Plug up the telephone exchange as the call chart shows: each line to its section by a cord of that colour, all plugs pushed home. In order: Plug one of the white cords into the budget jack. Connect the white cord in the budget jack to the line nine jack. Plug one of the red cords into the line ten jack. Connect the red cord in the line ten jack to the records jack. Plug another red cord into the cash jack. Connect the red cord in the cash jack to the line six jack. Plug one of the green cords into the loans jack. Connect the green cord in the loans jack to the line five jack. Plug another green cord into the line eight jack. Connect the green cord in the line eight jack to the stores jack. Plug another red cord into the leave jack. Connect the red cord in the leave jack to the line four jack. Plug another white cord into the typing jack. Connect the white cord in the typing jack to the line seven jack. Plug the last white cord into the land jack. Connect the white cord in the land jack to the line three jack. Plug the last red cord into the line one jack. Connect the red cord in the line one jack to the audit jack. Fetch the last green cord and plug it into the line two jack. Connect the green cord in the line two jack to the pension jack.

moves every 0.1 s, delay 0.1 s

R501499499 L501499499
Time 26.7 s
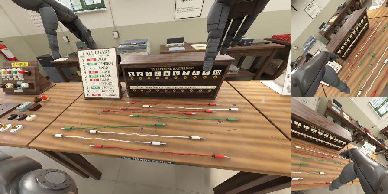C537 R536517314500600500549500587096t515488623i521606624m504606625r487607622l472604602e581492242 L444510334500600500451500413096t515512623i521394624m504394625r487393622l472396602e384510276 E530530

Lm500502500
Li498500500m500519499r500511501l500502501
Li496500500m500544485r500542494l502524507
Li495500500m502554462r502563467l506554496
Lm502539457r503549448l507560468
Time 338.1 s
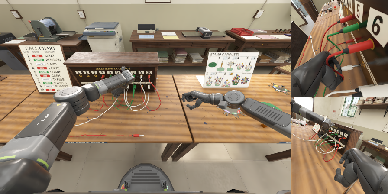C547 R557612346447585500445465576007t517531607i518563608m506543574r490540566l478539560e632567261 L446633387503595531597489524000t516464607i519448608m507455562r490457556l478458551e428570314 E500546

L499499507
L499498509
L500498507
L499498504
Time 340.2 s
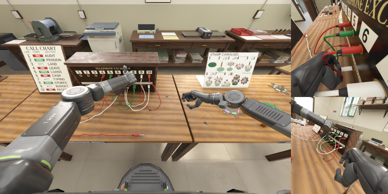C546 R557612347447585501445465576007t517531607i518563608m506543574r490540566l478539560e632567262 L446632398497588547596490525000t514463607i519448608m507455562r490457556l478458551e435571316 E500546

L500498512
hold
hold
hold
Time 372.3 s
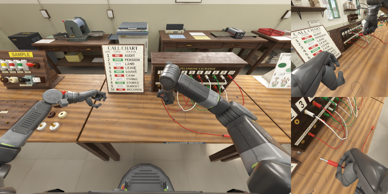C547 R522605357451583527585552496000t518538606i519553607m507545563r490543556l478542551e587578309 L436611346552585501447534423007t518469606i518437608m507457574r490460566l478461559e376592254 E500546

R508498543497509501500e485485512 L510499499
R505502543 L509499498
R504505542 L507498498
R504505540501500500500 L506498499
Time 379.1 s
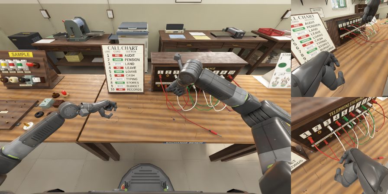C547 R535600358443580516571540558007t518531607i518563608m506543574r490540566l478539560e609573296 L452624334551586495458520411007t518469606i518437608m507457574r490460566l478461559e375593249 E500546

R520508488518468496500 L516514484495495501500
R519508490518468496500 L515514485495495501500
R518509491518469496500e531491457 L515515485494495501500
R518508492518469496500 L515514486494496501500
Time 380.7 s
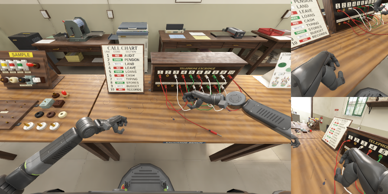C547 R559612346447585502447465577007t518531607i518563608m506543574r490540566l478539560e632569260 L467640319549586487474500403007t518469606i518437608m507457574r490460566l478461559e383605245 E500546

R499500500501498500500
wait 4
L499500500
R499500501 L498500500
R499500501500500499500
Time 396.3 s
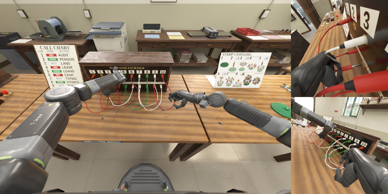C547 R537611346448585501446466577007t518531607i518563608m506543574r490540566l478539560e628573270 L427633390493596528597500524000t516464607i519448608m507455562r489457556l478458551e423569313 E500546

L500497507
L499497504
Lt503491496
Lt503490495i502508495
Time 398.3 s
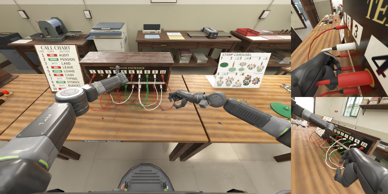C546 R537611346447585501446466577007t518531607i518563608m506543574r490540566l478539560e627573271 L428633400488587547597500523000t514462606i519447608m507455562r489457556l478458551e428571315 E500546

hold
L500500506
L500502503t505486492
L500502501t505491495i502509495m500500502r500501502l501501501
L500502501t504499499i500498499m500501507r500502506l501502505
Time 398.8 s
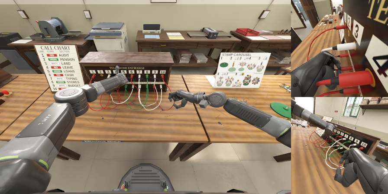C547 R537611346447585501446466577007t518531607i518563608m506543574r490540566l478539560e627573271 L427633400488587548597500523000t514462606i519447608m507455562r489457556l478458551e426571314 E500546

L500501500t503506501i499491500m500503508
L500499498t503507502i499490501m499501508
R501498499500501499500 L500495492t503507502i499491501r500500502l500500502
R502496498501501498500 L500490483t501504500i499496500m500500502r500500502e481491497
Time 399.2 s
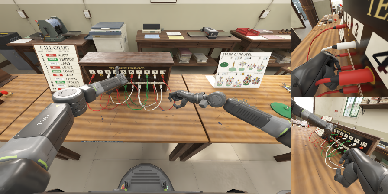C547 R537611346448585501446466577007t518531607i518563608m506543574r490540566l478539560e627573269 L428633398489587548597500523005t517468607i518438608m506457572r490458562l478460556e424571313 E500546

R503495497501501498500 L500488473t500500499i499498500m500500502l500500502e472490494
R503495496501501497500 L499488465i500501500r500500502e467491491
R504495496501501497500 L499489453e462495487
R505494497502501497500 L498488444i500502500l501500501e460495483
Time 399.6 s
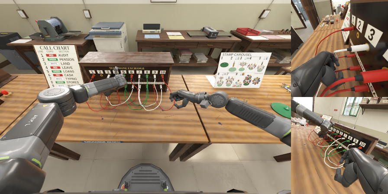C547 R539610345451587503446467577007t518531607i518563608m506543574r490540566l478539560e629571268 L428629387489587548597500523008t518469607i518436608m506457574r490458564l478460558e410567309 E500546

R506493497502501496500 L498487438r500501501e461496480
R506493496502501495500 L499487437499501500500l501501501e465497480
R507493496502501495500 L500486443499509503500
R508493496502502495500 L501485453499519506500r500501501
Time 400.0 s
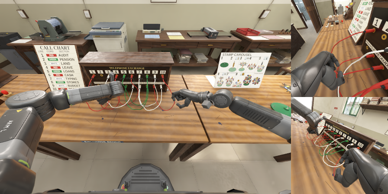C547 R542608344456590506445468577007t518531607i518563608m506543574r490540566l478539560e630568266 L428623362489587548598501521007t518469606i518437608m506457574r490459565l479461559e395566300 E500546

R509491496502502495500 L502484465499526509500
R509491495502502494500 L502485475498530510500
R510491495503502494500 L503486481498533511500e477482481
R510491495503502493500 L503485485498535511500e476478478
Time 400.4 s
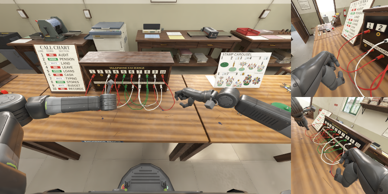C547 R546605343463592510445470578007t518531607i518563608m506543574r490540566l478539560e632564263 L430617349497587549598513483007t518469606i518437608m506457574r490460566l479461560e385560292 E500546

R510491495503502493500 L504485487498536511500e474480473
R509491495502501494500 L504486489498535511500e474485469
R510492496502501495500 L503486491499536511500e473484463
R508492496502501495500 L503486493499536511500
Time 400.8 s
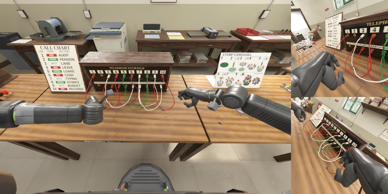C547 R551602342472595514444472578007t518531607i518563608m506543574r490540566l478539560e634562260 L432612344507589545573526437007t518469606i518437608m506457574r490460566l479461560e375553280 E500546

R508493496502502495500 L504486494499536511500
R507493497502502495500 L505486494499536511500
R506495497502501496500 L504486494498536511500
R506495498501501496500 L504487494498536511500
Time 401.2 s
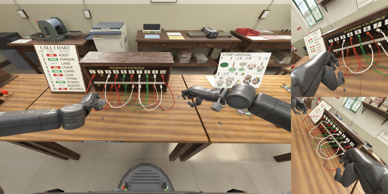C547 R555599341479596518444473578007t518531607i518563608m506543574r490540566l478539560e635559258 L434606341514591538527533410007t518469606i518437608m506457574r490460566l479461560e366549262 E500546

R506496498501501497500 L504487495498535511500
R504496498501501497500 L505487495498535510500
R503497499 L504487496499533509500
R503497500501500498500 L504488497500530508500
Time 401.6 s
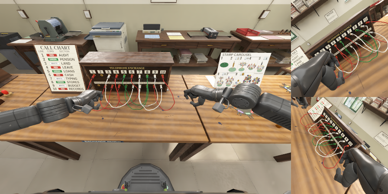C547 R557598340483597520444474579007t518531607i518563608m506543574r490540566l478539560e635558257 L436601338516595527475530408007t518469606i518437608m506457574r490460566l479461560e363548252 E500546

R503497500 L504490498500523507500
R502498499 L503493498500516505500
R502499499500501499500 L502496498500509503500
R501499500 L500499499500504501500
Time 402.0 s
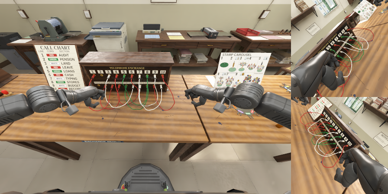C547 R558597339485597521444474578007t518531607i518563608m506543574r490540566l478539560e635558256 L438598337515596523447527420007t518469606i518437608m506457574r490460566l479461560e363547251 E500546

L500500500
hold
hold
hold
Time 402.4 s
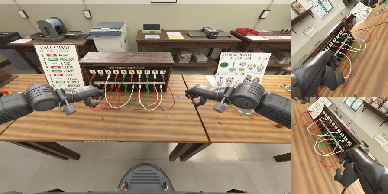C547 R558597340485597521444475579007t518531607i518563608m506543574r490540566l478539560e635558256 L438598337515596522446527421007t518469606i518437608m506457574r490460566l479461560e363547251 E500546

hold
R500500501 L501500500
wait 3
B500499499
B501497494
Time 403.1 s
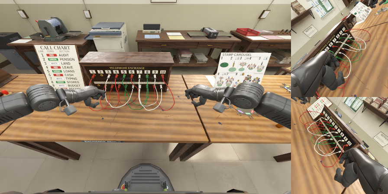C547 R558597340485597521444475579007t518531607i518563608m506543574r490540566l478539560e635558256 L438598337515596522446527420007t518469606i518437608m506457574r490460566l479461560e364546252 E500546

B502493488
L501500501 B502489481
B503485474
B503481467
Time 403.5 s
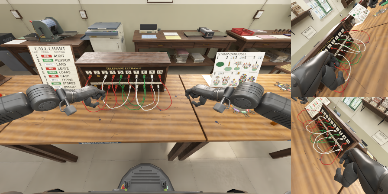C547 R558597340486597521444475579007t518531607i518563608m506543574r490540566l478539560e637558255 L438598337515596522446527421007t518469606i518437608m506457574r490460566l479461560e365546253 E500546

B504477461
B505474455
B505471450
R501500500 B505468444
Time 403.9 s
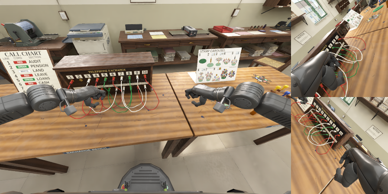C547 R558597340486597521444475579007t518531607i518563608m506543574r490540566l478539560e638558254 L438598337515596522446527421007t518469606i518437608m506457574r490460566l479461560e366546255 E500546

B505464438
B506461433
B506459430
B506458427
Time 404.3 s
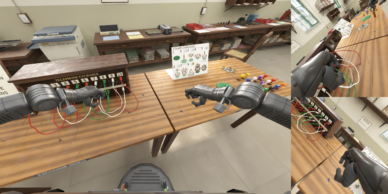C547 R559597340486597521444475579007t518531607i518563608m506543574r490540566l478539560e639558253 L438598337515596522446527420007t518469606i518437608m506457574r490460566l479461560e367546256 E500546

B506456424
B507454421
B507453419
B507453418
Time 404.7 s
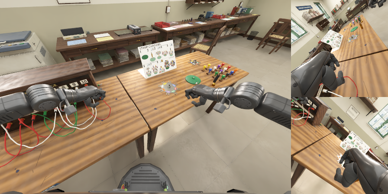C547 R558597340485597521444475579007t518531607i518563608m506543574r490540566l478539560e639558252 L438598337515596522446527420007t518469606i518437608m506457574r490460566l479461560e367546256 E500546

B506451416
B506450415
B507451416
B507453417
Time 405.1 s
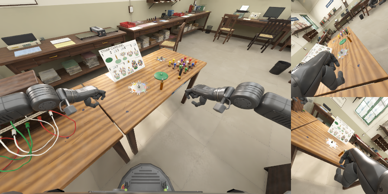C547 R558597340485597521444475579007t518531607i518563608m506543574r490540566l478539560e639558252 L438598337515596522446527420007t518469606i518437608m506457574r490460566l479461560e367546256 E500546

B506453418
L498499499500500500500 B506453419
B507455423
B507457425
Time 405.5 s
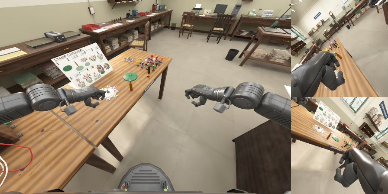C547 R558597340485597521444475579007t518531607i518563608m506543574r490540566l478539560e638558252 L438598337515596522445526420007t518469606i518437608m506457574r490460566l479461560e367546256 E500546

B506459429
B505461433
L499499498 B506463437
B506467443
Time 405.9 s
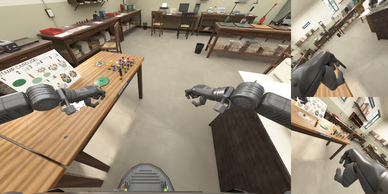C547 R558597340485597521444475579007t518531607i518563608m506543574r490540566l478539560e638558253 L438598337515596522445526420007t518469606i518437608m506457574r490460566l479461560e366546255 E500546

B505470448
B504473452
B504476458
B504480465
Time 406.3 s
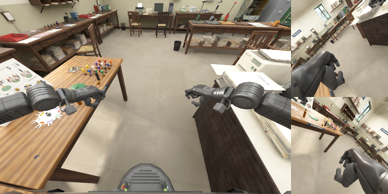C547 R558597340485597521444475579007t518531607i518563608m506543574r490540566l478539560e636558254 L438598337515596522445526420007t518469606i518437608m506457574r490460566l479461560e365546254 E500546

B503484472
B502487478
B502491485
B501495492
